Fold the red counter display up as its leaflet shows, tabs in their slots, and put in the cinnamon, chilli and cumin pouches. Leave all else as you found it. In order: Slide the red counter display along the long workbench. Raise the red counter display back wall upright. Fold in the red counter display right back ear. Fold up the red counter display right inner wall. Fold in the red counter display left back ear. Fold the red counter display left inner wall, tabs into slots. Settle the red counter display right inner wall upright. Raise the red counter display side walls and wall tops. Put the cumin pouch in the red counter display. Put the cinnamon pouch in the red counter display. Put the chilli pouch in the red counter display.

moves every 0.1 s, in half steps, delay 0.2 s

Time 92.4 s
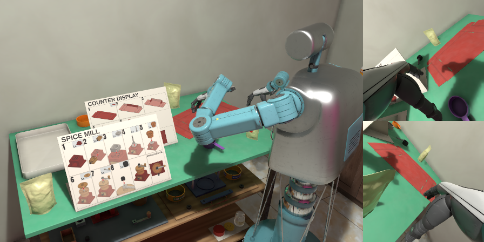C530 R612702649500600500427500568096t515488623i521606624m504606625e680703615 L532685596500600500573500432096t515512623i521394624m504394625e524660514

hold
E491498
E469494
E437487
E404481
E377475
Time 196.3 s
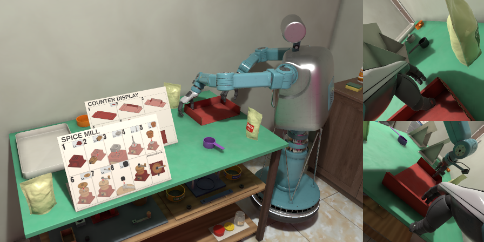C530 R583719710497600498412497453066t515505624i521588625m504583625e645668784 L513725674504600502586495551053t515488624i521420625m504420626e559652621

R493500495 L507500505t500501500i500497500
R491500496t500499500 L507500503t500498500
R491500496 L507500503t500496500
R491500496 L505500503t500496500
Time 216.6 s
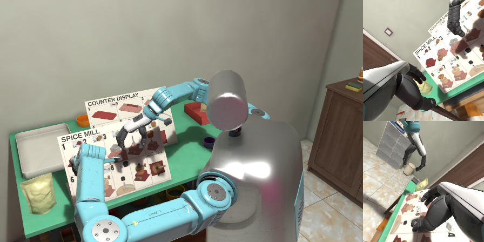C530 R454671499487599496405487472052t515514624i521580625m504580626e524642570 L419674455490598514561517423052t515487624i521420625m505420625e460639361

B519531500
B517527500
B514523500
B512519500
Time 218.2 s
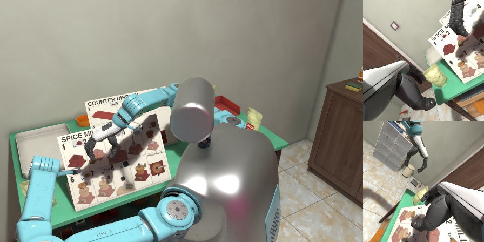C530 R431671484487599496405486472052t515514624i521580625m504580626e499642554 L392674445489598515560519422052t515487624i521420625m505420625e433638347

L437516587505502506500e465498588
L435516589505502506500
L435516589507502505500
L438516583507502505500
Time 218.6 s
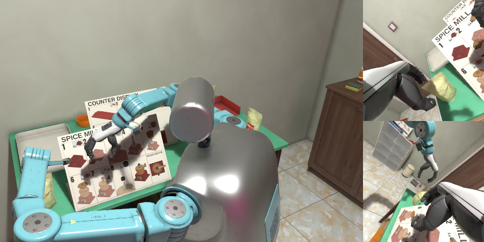C530 R431671484487599496405486472052t515514624i521580625m504580626e499642554 L379678464487598518559522422052t515487624i521420625m505420625e424638365

L459510553
L484504522
hold
hold
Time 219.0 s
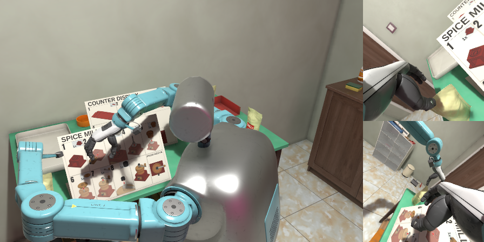C530 R431671485487599496405487473052t515514624i521580625m504580626e499642554 L369680478485597521557525422052t515487624i521420625m505420625e420641383

hold
L500526498500502500500t500495500i500505500m500505500
L500550498500506500500
L500564498t500495500e496524500
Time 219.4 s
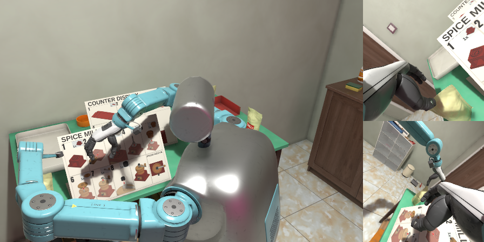C530 R431671485487599496405486472052t515514624i521580625m504580626e499642554 L368680478485597521557526422052t515487624i521420625m505420625e420641383

L500564500t500496500i500504500m499504500
L502564500t500496500i500504500m499504500
L500560500t500496500i500504500m500504500
L500538500t500496500i500504500m500504500
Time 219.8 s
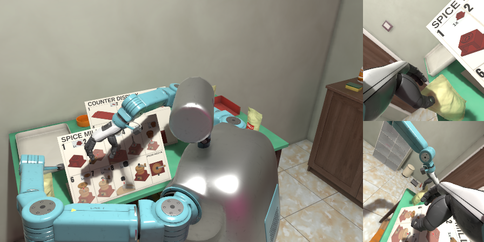C530 R431671485487599496405487473052t515514624i521580625m504580626e499642554 L369693478485597521555526421041t515481624i521426625m504426625e420646383

L500516500t500496500i500504500m500504500
Lt500496500i500504500m500504500
Lt500501500i500504500m500504500
Li500504500m500504500
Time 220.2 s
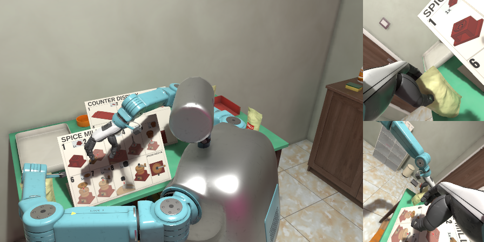C530 R431671485487599496405486472052t515514624i521580625m504580626e499642554 L369700478485597521555526421031t516477624i521431625m504431625e420650383

Li500504500m500505500
Lt501488498i500505499m500502499
Lt502475493i500511496m500504498
Lt503466489i500516494m500507497
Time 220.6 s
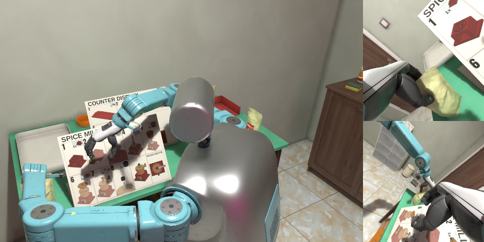C530 R431671485487599496405486472052t515514624i521580625m504580626e499642554 L369700478485597521555526421029t515479624i521435625m504435625e420650383

Lt502470489m501509496
Li499519493m501511496
L500494500i499520493
L500472500t503474490m500511496
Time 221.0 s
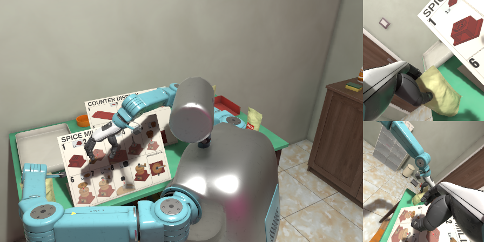C530 R431671485487599496405487472052t515514624i521580625m504580626e499642554 L369700478485597521555526421022t516471623i522435625m504434625e420650383

L500448500
L500436500
L500434500i498516494e502466500
L500434500e502464502
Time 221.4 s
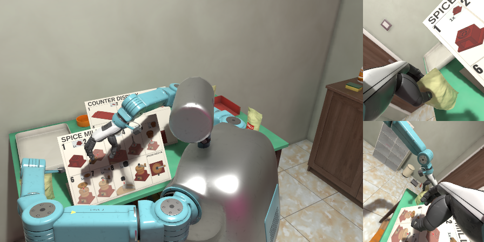C530 R431671485487599496405487472052t515514624i521580625m504580626e499642554 L369693478485597521555526421018t515470623i522438624m504436624e420648383

L500438500
L500460500
hold
hold
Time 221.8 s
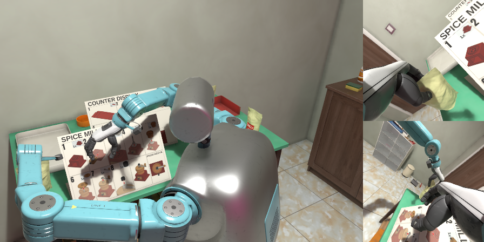C530 R431671485487599496405487472052t515514624i521580625m504580626e499642554 L369680478485597521555526421018t515470623i521438624m504437624e420642383

hold
hold
hold
L502500502
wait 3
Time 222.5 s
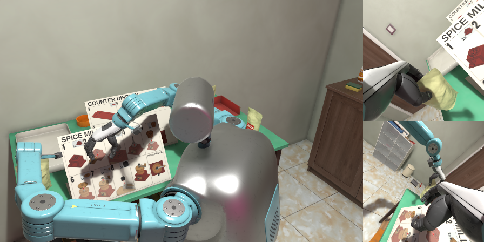C530 R431671485487599496405487472052t515514624i521580625m504580626e499642554 L369680478485597521555526421018t515470623i521438624m504437624e420641383

R515498512500512498500 L522496461500516500500
R531496525500524496500 L542492421500530500500
R539492530502530496500 L552490400500538500500
R537494528502528496500 L554492402500538500500
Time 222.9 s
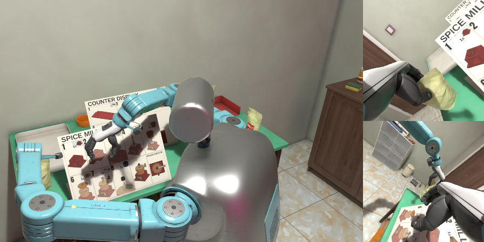C530 R432671486488599497404487475052t515514624i521580625m504580626e499642554 L370680476486597522552526418018t515470623i521438624m504437624e421641380

R522498520502518498500 L554492404500538500500e534516406
L554492402500540498500e536514418
L554490402500540498500e538514426
R500500500 L554492404500540498500
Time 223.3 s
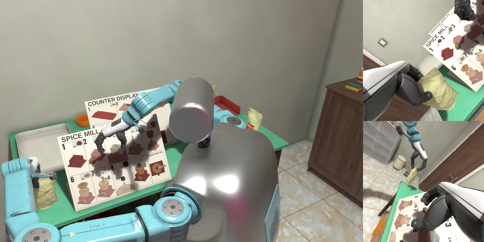C530 R439670491489599499401489493052t515514624i521580625m504580626e503640557 L381678456491597525529526408018t515470623i521438624m504437624e426645359

L554492404500538498500
L551492410500536498500
L532494440500524498500
hold
